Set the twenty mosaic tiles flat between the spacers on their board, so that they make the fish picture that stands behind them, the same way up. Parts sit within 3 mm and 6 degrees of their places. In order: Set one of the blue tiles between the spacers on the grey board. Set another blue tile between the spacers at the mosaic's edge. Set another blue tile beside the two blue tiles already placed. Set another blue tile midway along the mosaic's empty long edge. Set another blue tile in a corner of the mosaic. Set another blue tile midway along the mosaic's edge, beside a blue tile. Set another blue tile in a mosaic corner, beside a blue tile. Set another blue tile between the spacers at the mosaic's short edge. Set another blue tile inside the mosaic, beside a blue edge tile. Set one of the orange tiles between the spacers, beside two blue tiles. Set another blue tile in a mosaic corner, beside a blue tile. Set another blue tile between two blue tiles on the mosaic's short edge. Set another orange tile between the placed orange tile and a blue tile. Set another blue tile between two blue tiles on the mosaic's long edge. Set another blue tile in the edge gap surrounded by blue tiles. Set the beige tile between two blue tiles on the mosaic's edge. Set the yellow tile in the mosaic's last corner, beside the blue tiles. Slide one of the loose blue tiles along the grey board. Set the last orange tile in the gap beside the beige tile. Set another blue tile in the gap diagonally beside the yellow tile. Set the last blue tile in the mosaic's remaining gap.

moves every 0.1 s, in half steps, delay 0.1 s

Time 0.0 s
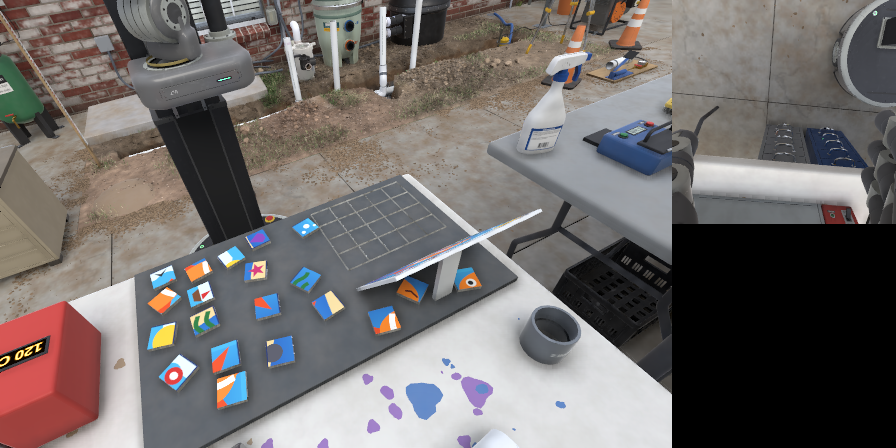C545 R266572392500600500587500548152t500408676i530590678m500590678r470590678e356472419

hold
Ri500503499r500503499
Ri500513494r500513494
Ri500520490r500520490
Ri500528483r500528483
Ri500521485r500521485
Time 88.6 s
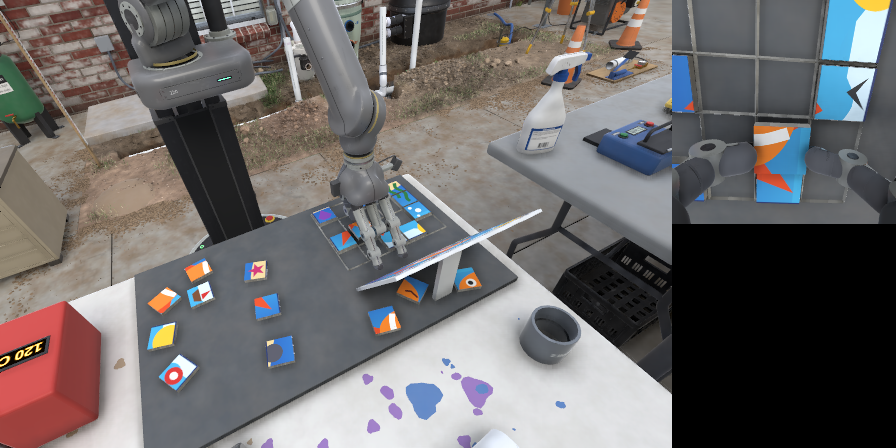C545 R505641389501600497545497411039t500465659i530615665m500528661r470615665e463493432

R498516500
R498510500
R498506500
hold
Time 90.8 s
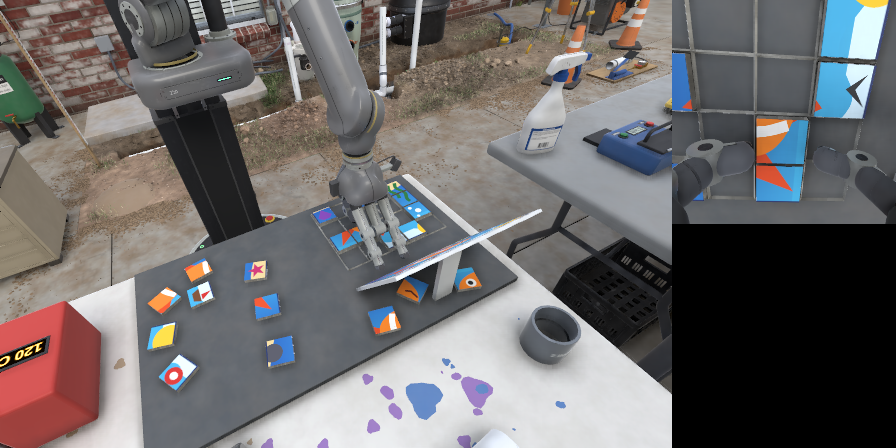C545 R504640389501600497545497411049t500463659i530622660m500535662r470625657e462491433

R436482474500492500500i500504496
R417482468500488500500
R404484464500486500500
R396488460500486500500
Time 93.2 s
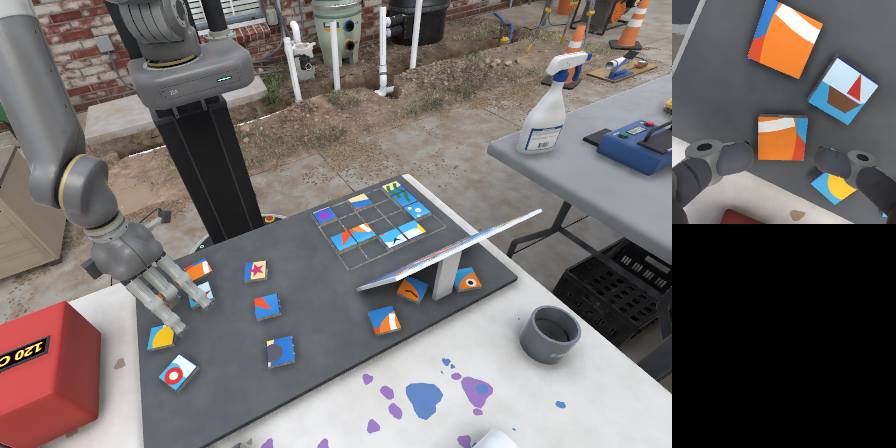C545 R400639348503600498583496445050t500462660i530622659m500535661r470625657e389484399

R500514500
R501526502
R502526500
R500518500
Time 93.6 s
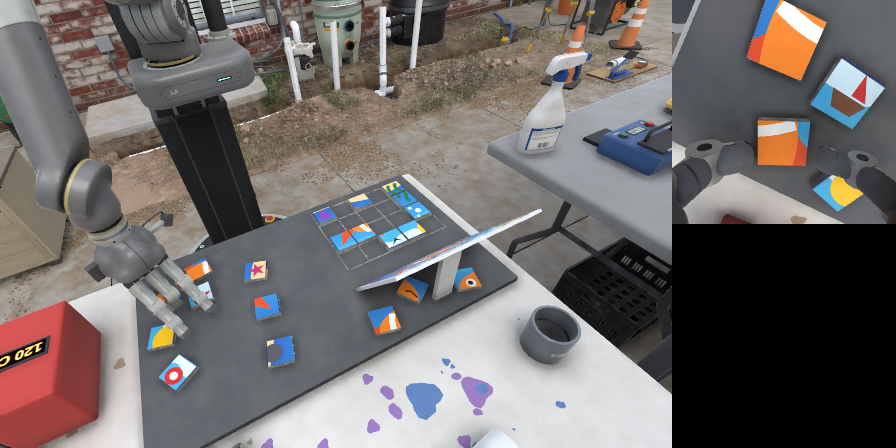C545 R400642349503600498583496444050t500462660i530622659m500535661r470625657e389486397

R500508500
hold
hold
hold
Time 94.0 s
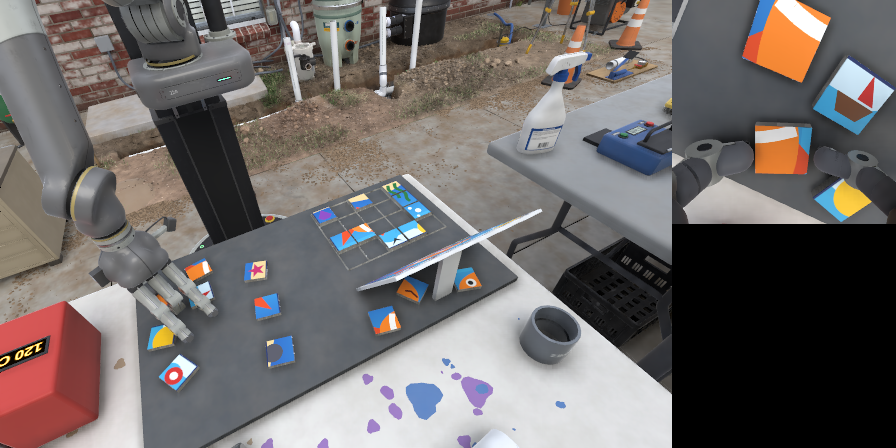C545 R400644348503600498583496444050t500462660i530622659m500535661r470625657e390488396

Rt500505498i500503497m500495499
hold
hold
Rm500494499
Rt500504500
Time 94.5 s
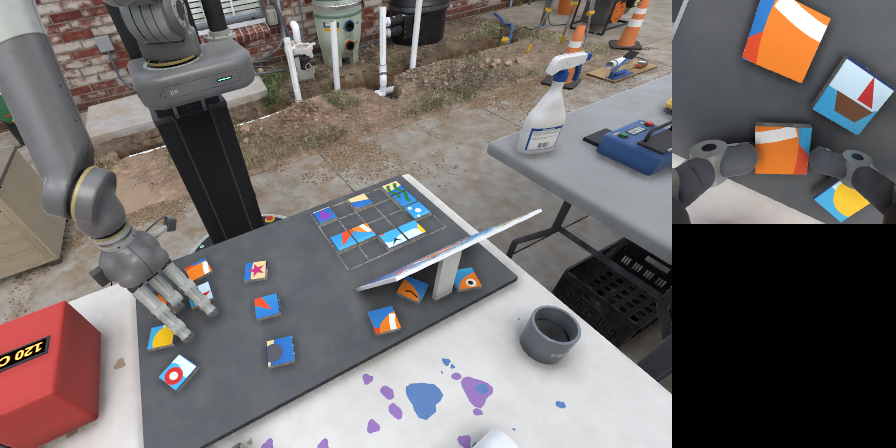C545 R400644349503600498583496444041t500466658i530621660m500531661r470625657e390488396

Rt500504500i500503497m500498499r500499500
Rt500504499i500501499r500497502
R500502500i500499500r500496503
Rr500495504
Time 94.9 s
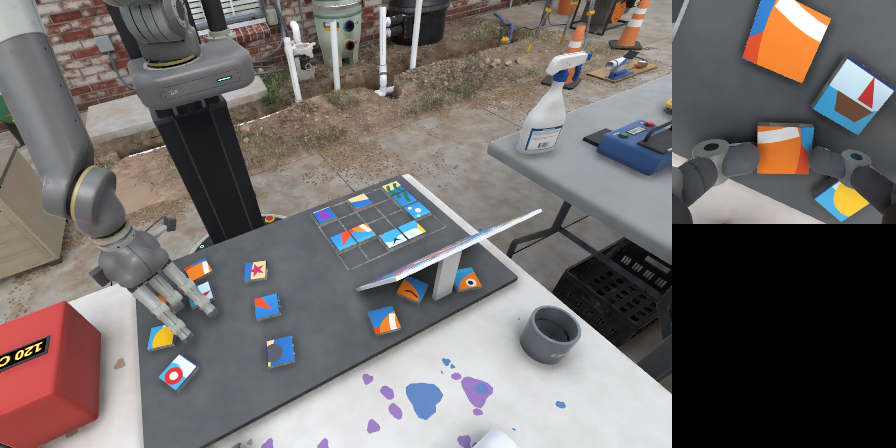C545 R400644349503600498583496444039t500468658i530620661m500531661r470622659e390488396

Ri500501499r500495504
Ri500503498r500495504
hold
Rr500497502
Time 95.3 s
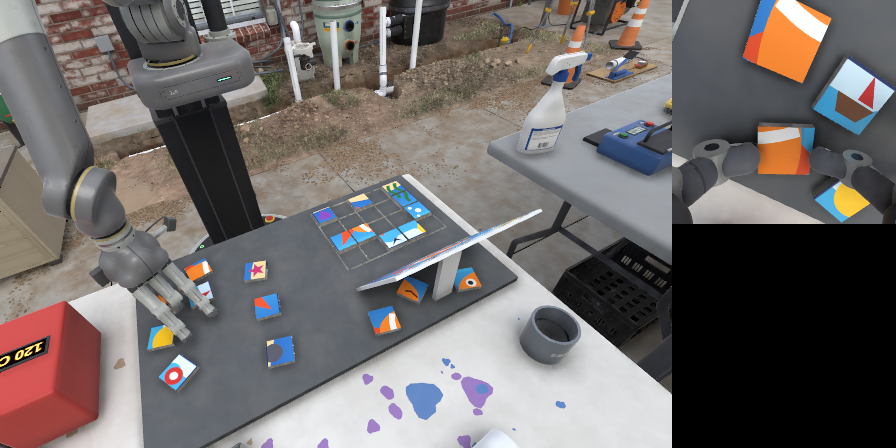C545 R400644349503600498583496444039t500468658i530617664m500531660r470617663e390488396

R500492500
R500478500
R509470504
R524474510500502500500
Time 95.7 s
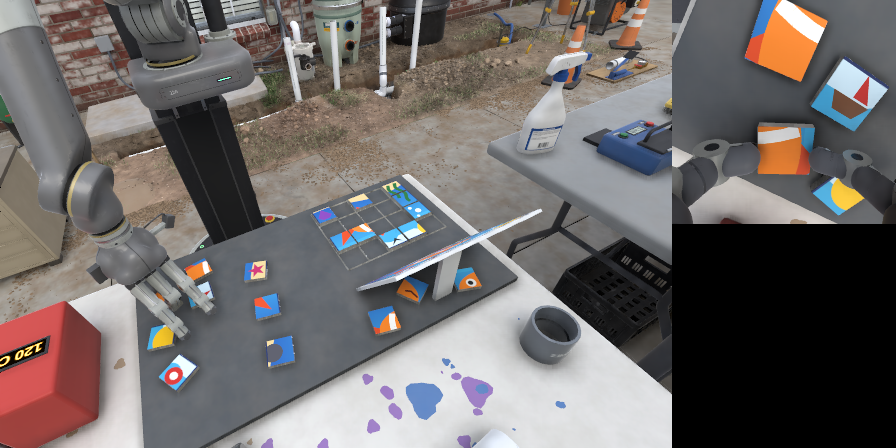C545 R400641349503600498583496444039t500468658i530619662m500531660r470614665e389487397

R549480520500506500500
R571482528500510500500
R592484537500512500500
R607486544500514498500
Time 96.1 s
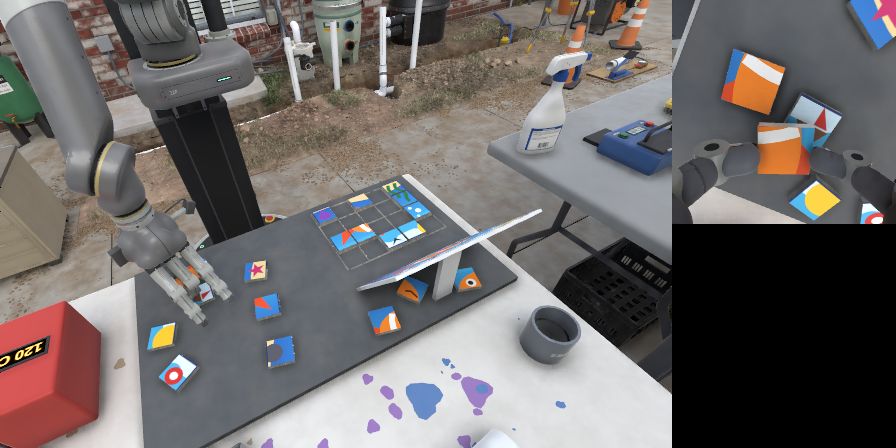C545 R416636355503600497579496439039t500468658i530619662m500531660r470614665e401480402

R612488546500514498500
R614490546498514500500
R616494549500514500500
R616496547500514500500
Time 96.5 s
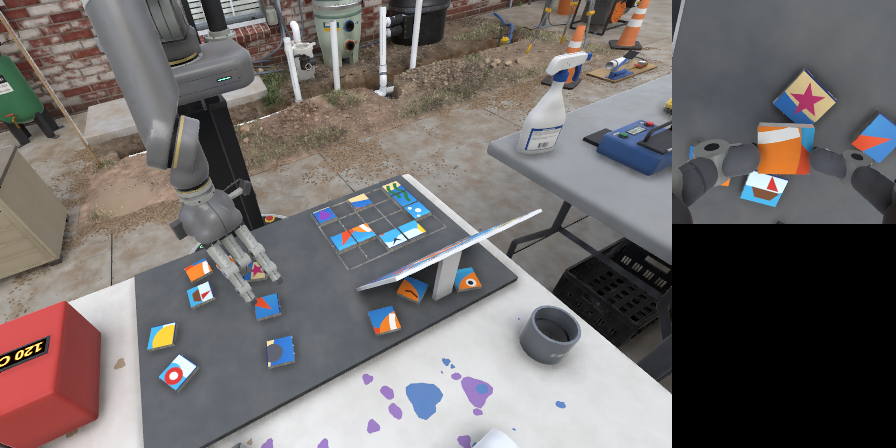C545 R438635364503600496572495431039t500468658i530619662m500531660r470614665e415478407

R614496546499514498500
R614498546499514498500
R614500546499514498500
R614504546500514500500
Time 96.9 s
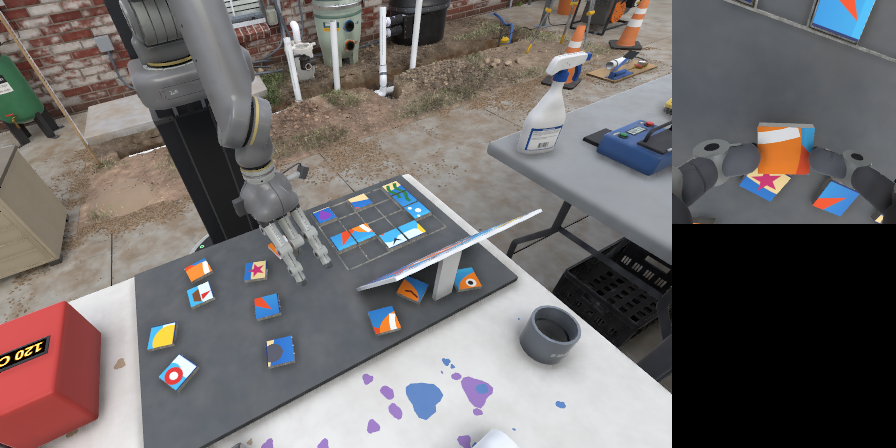C545 R464634375504600495564494423039t500468658i530619662m500531660r470614665e433478416

R614504548500514500500
R614506548498514500500
R614508546499514498500
R616512547499514498500e573534557
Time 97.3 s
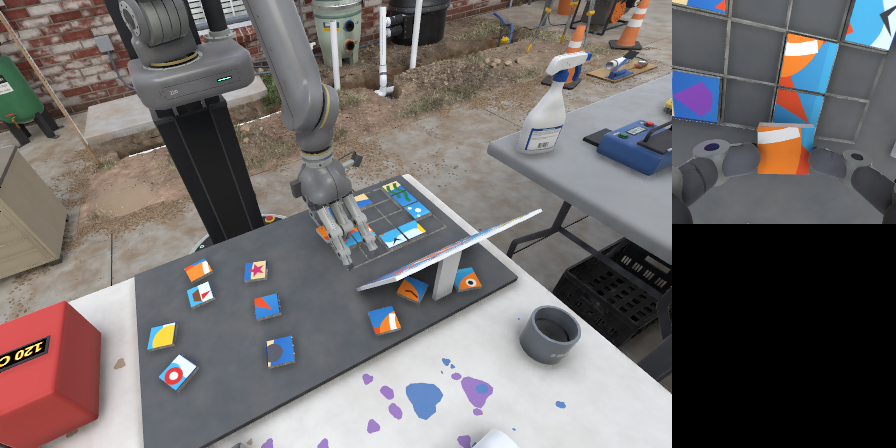C545 R490635385503600494555494416039t500468658i530619662m500531660r470614665e450482427

R603514541498512500500
R588514538498510500500
R566514526499508498500
R541514516
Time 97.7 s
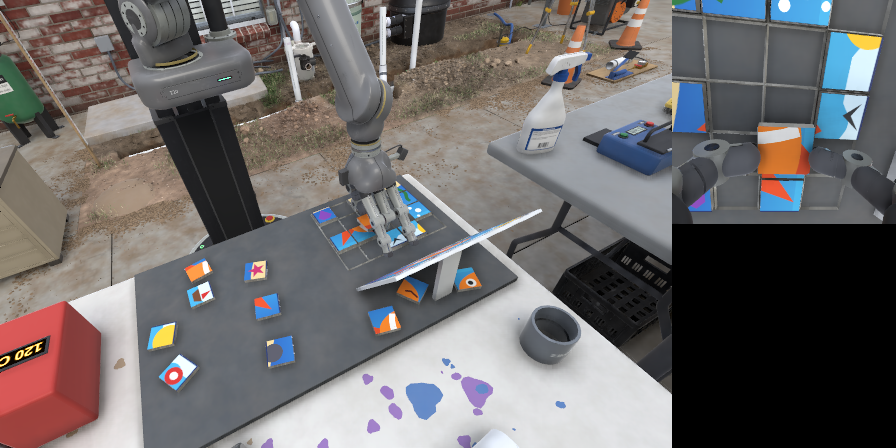C545 R513639395503600493546493411039t500468658i530619662m500531660r470614665e466492440

R522512510500502498500
hold
R500500500
hold
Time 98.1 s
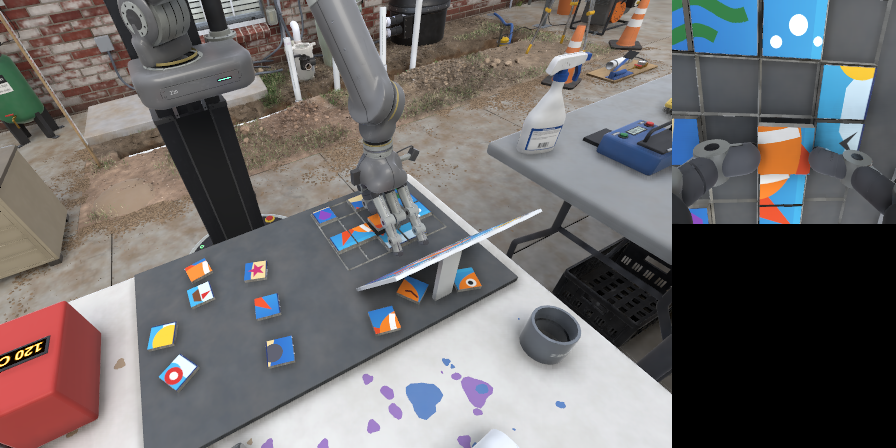C545 R516641396503600493545492411039t500468658i530619662m500531660r470614665e468494441

hold
R500508500
R499516498502502500500
R499516498
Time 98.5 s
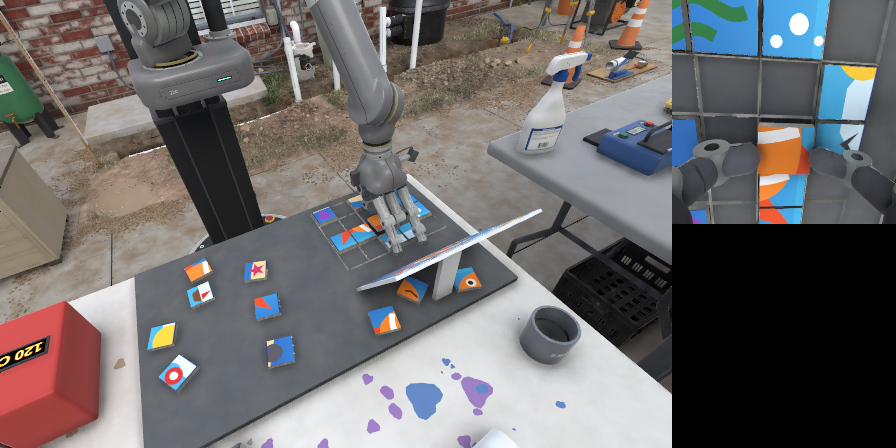C545 R516642396504600493545493411039t500468658i530619662m500531660r470614665e468494441

R500510498500500500500
hold
hold
R500500500
hold
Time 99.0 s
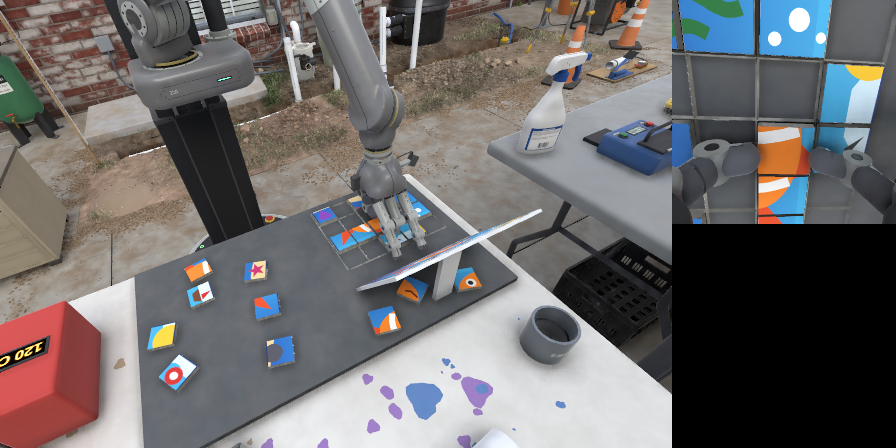C545 R516644396503600494544493411039t500468658i530619662m500531660r470614665e469496440

Rm500498499
Rt500501500m500499500
Rt500499500m500501500
Rt500498500m500502500
Rt500497500
Rt500498500i500503498m500501500r500505496
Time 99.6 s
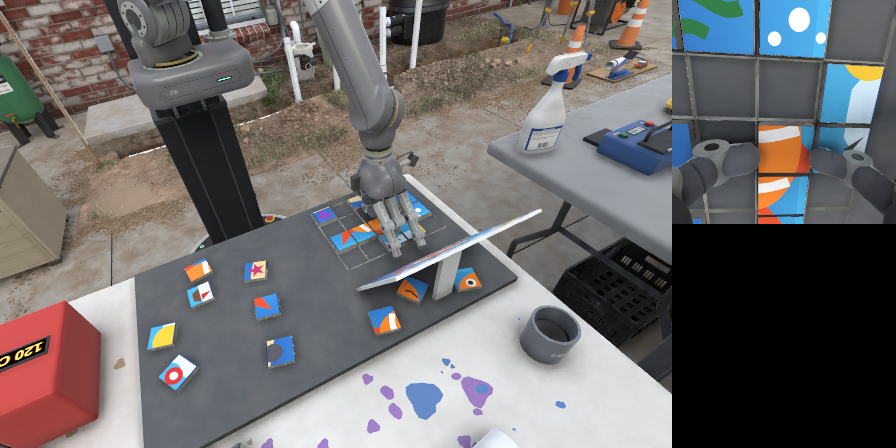C545 R516644396503600494544493411041t500468658i530619662m500532661r470614665e469496440

Ri500504496r500508495
Ri500504496r500507495
Ri500504496r500505496
Rr500503498
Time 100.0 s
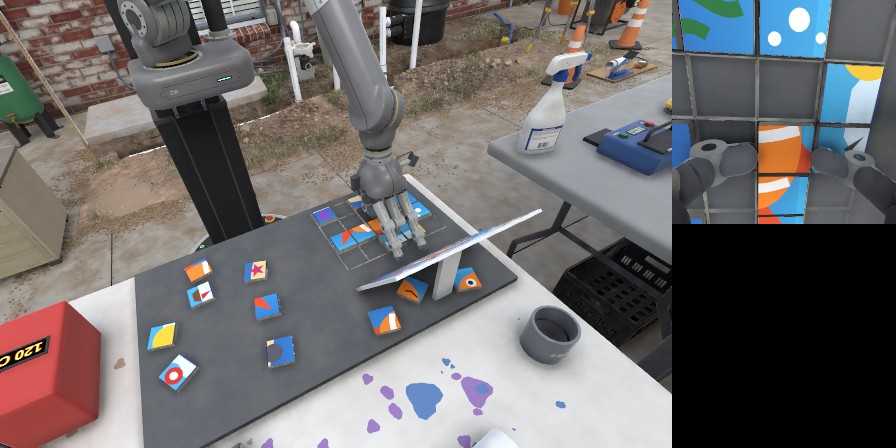C545 R516644396503600494544493411043t500466658i530620662m500533661r470622659e469496440

Ri500505496
R500498500t500497501m500503501
R500484500t500496502i500505496
R496472499t500497501i500502498
R485472492500498502500
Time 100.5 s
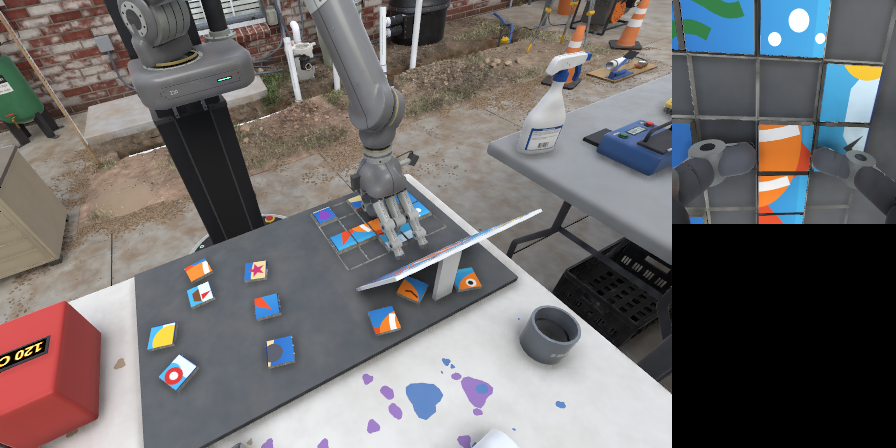C545 R516642396503600494544493411047t500464659i530624658m500535661r470624657e468495440

R471478483500494502500t500499500i500501499
R450482467500492500500
R431482454502490500500i500503497
R415484444502488500500
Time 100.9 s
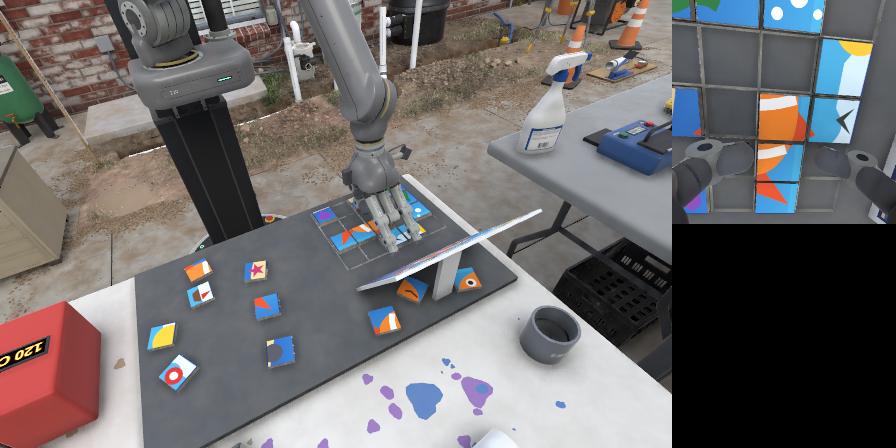C545 R510637392503600493548493412049t500463659i530623659m500535661r470624657e464490438

R408488439502486500500
R406490436502486500500
R407492432502486500500
R410492429500486500500
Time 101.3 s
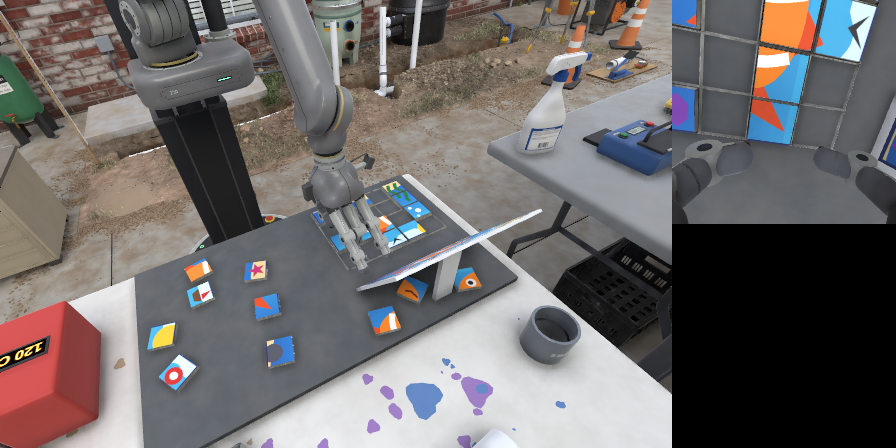C545 R488634377504600495558494419050t500462659i530622659m500535661r470624657e448484423

R410494429500486502500
R411496427501486502500
R413498425502486500500
R414502423500486500500
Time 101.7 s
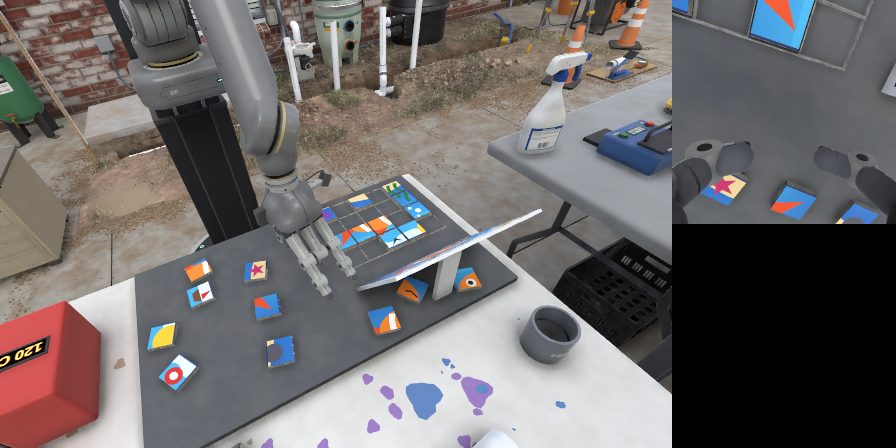C545 R470633362503600496566495425050t500462659i530622659m500535661r470624657e437483414

R416502422500486500500
R418502421500486500500
R419504419500486502500
R421506417500486502500
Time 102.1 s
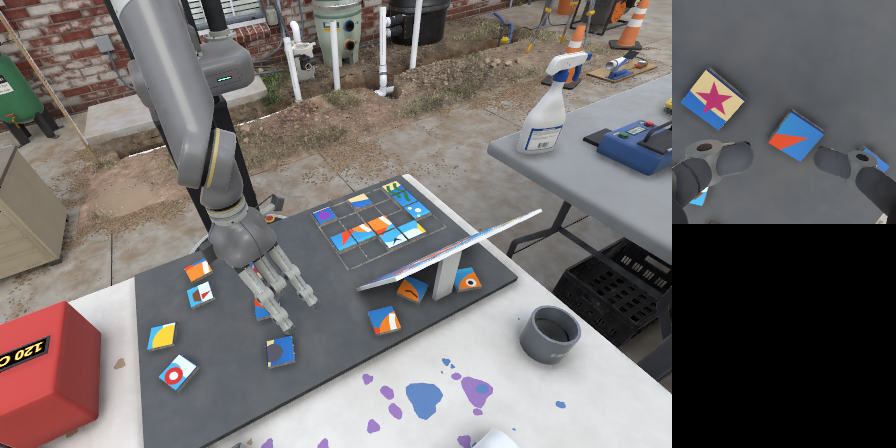C545 R451633345504600497574495433050t500462659i530622659m500535661r470624657e423487403

R424508416500486500500
R424510416500486500500
R428512417500486500500
R438512425500488500500
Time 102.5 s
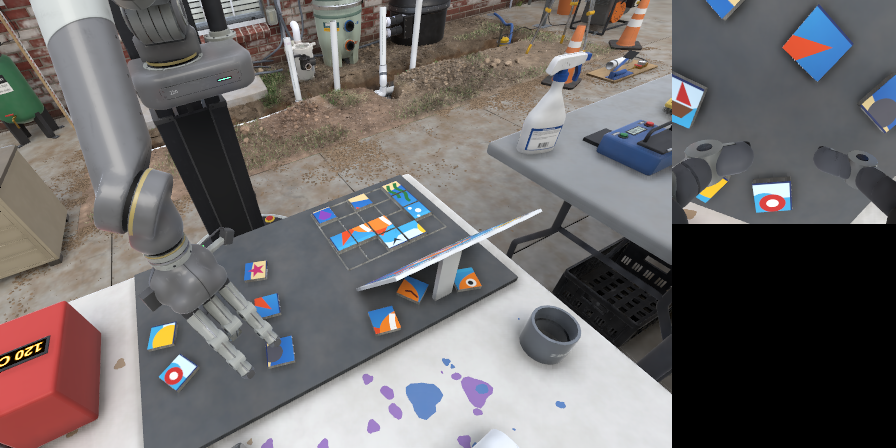C545 R434635326503600498581496442050t500462659i530622659m500535661r470624657e411496394

R449514440500490500500
R467514459498494500500
R479512474498496501500
R493506488
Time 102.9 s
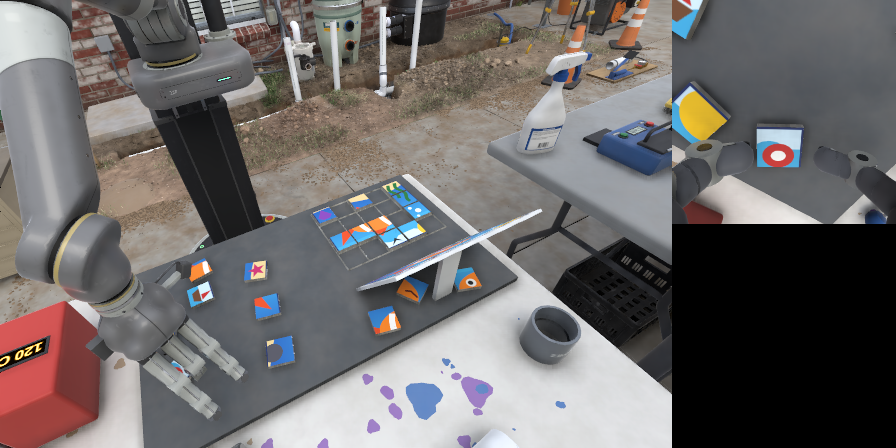C545 R422639312504600499586496449050t500462659i530622659m500535661r470624657e403507387

R499502496
hold
hold
R500514500
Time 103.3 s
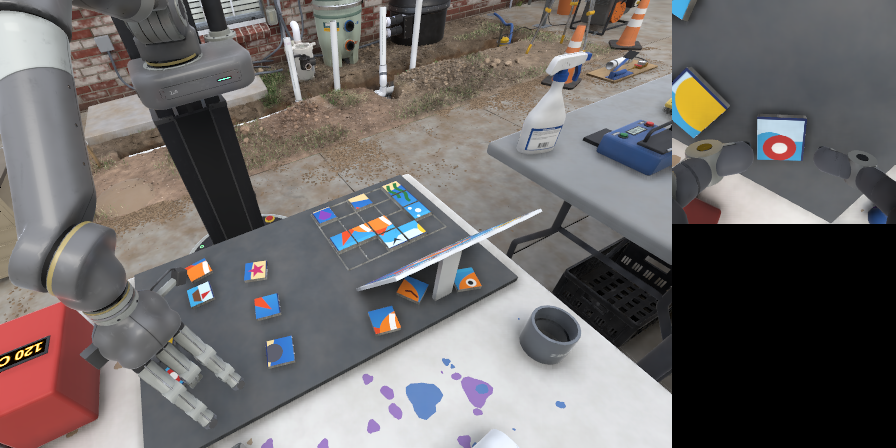C545 R421639311503600498586496449050t500462659i530622659m500535661r470624657e403508387

R500526500
R500526500
R500518500
R501510502
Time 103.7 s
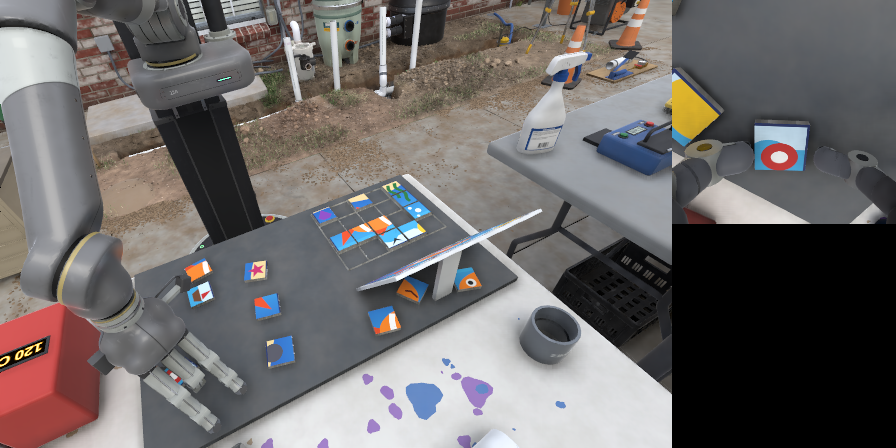C545 R421644311503600498586497449050t500462659i530622659m500535661r470624657e404510386

hold
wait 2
Rt500505499i500502498m500495499
hold
hold
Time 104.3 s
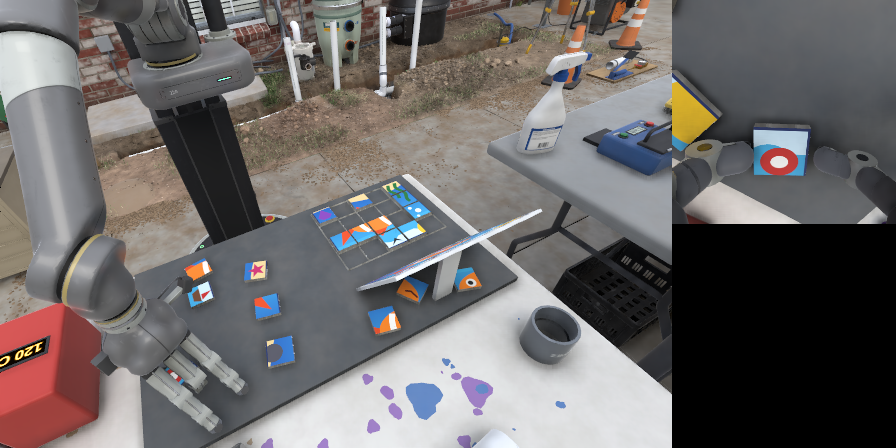C545 R421645311503600498586496449046t500464659i530622660m500533661r470624657e404511386

Rt500502499m500494499
Rt500506499m500494499
Rt500504499i500502498m500498499r500498501
Ri500500499r500496503
Ri500499500r500494505
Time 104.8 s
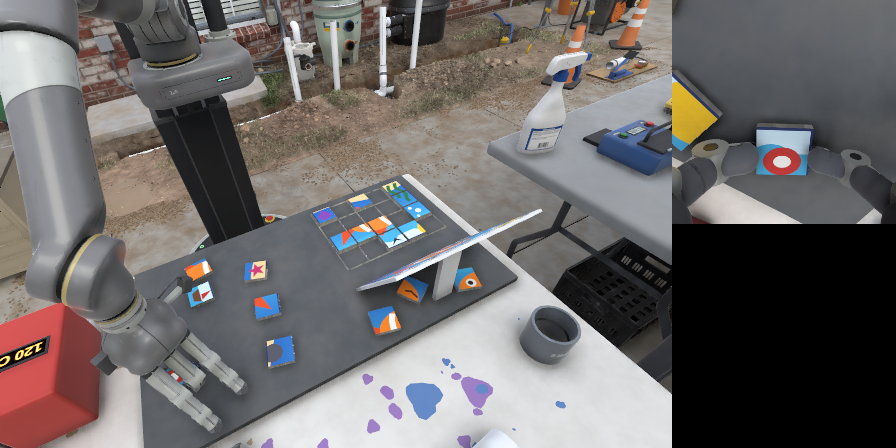C545 R421644311503600498586496449039t500468658i530621661m500530661r470623658e404511386

Rr500495504
Ri500502498r500495504
hold
hold
R500484500i500504497r500498502
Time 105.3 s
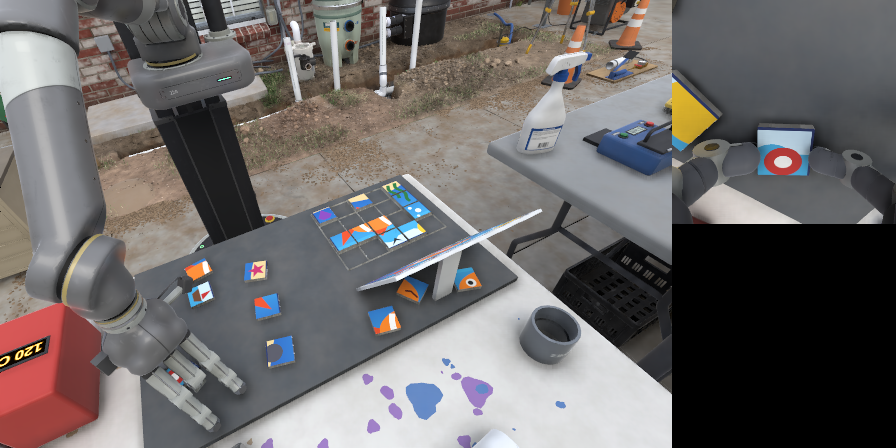C545 R421645311503600498586496449039t500468658i530615665m500531661r470616664e404511386

R501470502
R512470509500510500500
R526478521500522500500
R545480536500536500500
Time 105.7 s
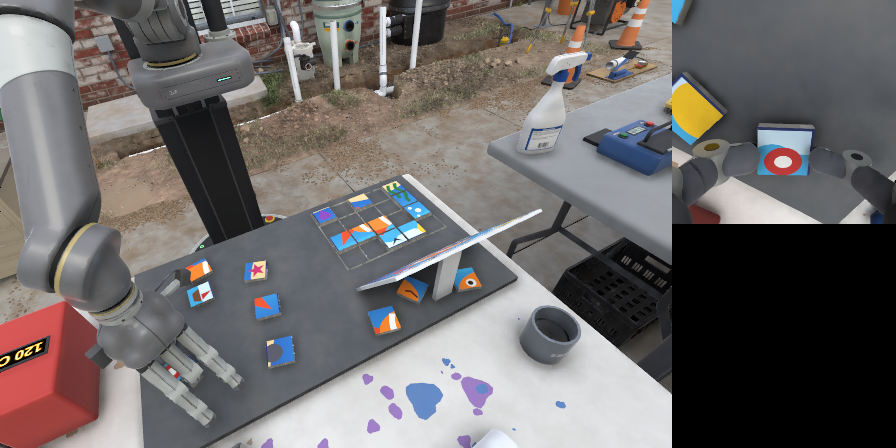C545 R422640312503600498584496447039t500468658i530618663m500531661r470615665e404507387

R560480548500550500500
R576484560502560500500
R584488568502564500500
R588490569501566502500
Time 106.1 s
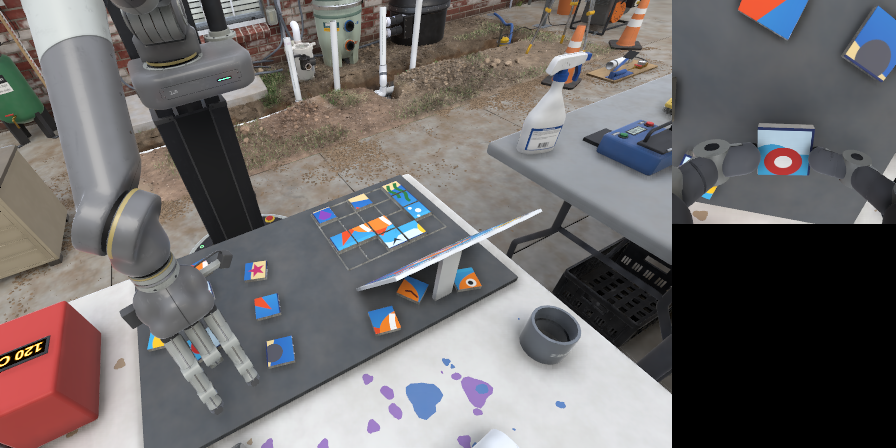C545 R438636324502600497554496416039t500468658i530619662m500531661r470615665e420497396

R586490568501568502500
R588494571500568500500
R588498569500568500500e587490558
R588500569502566500500e586500560
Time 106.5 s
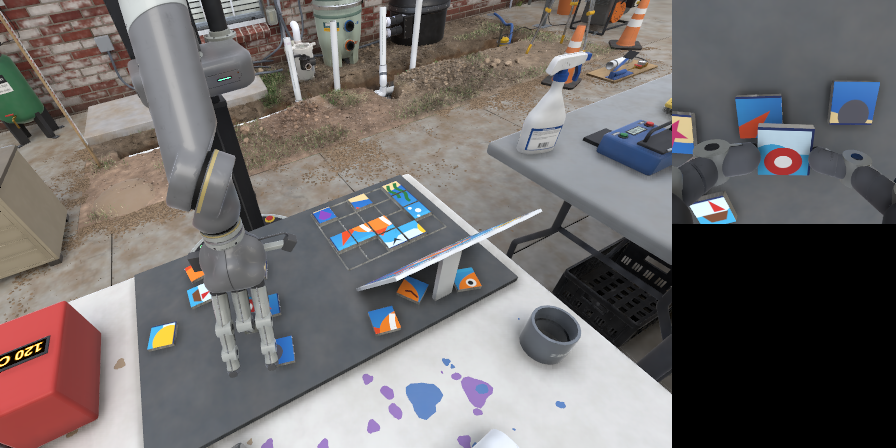C545 R455634338500600496511496401039t500468658i530619662m500531661r470615665e434493405

R590502569502566500500
R586506568500568500500
R586508568500568500500
R588510571500568500500
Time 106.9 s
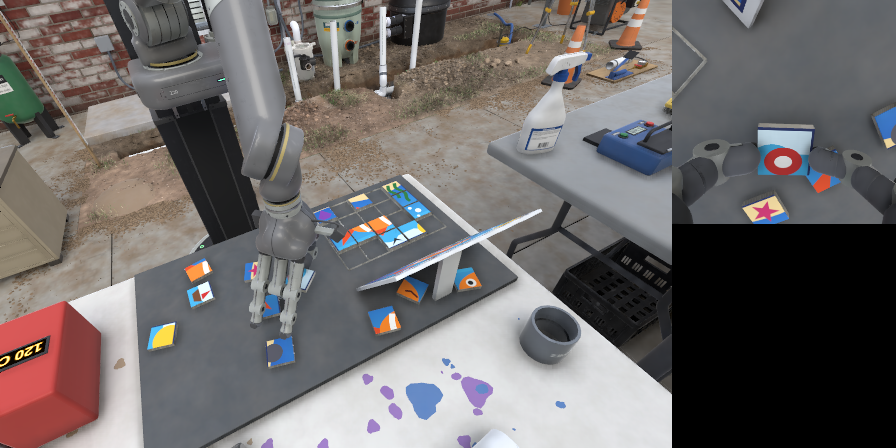C545 R475635353498600497459497409039t500468658i530619662m500531661r470615665e453494419

R587512566500564500500
R573516557500556500500
R557518545500546500500
R540516532500534498500
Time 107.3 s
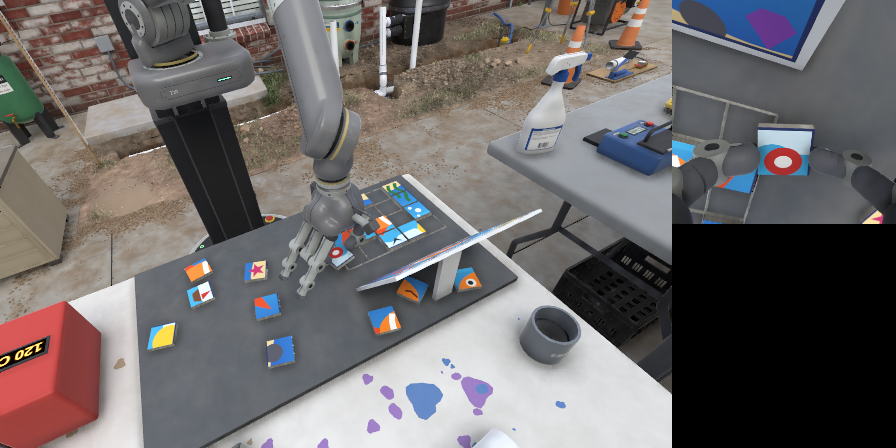C545 R493637368497600498421497439039t500468658i530619662m500531661r470615665e467499433

R524514520500522498500
R510508509500510500500
hold
hold
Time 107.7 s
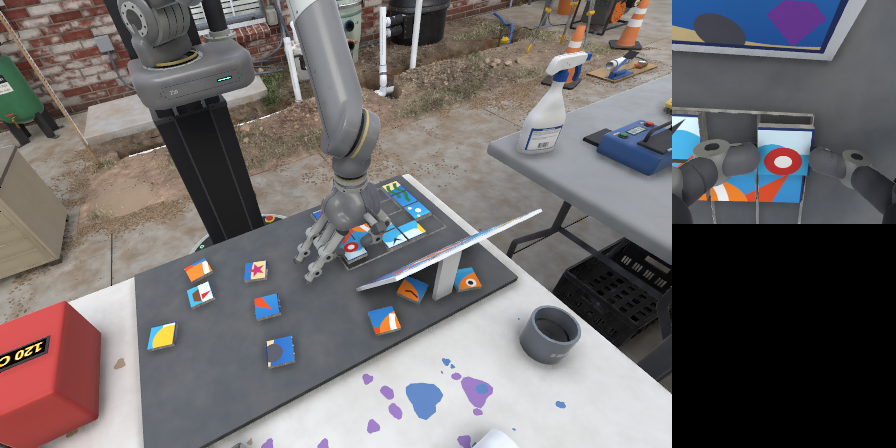C545 R499641373497600499411497455039t500468658i530619662m500531661r470615665e471502438

hold
R500510500502500500500
R500522498501500502500
R500520498501500502500
